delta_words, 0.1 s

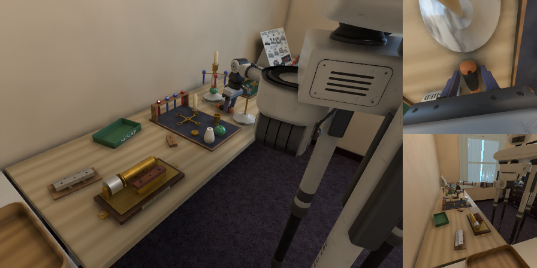R 162 525 1079, -11 99 9, -65 0 -76, 48. Base. Camera 1348, 2 54 84, 100 -5 0

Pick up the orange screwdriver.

R down 6 tipaway 0 close 40 B500500500
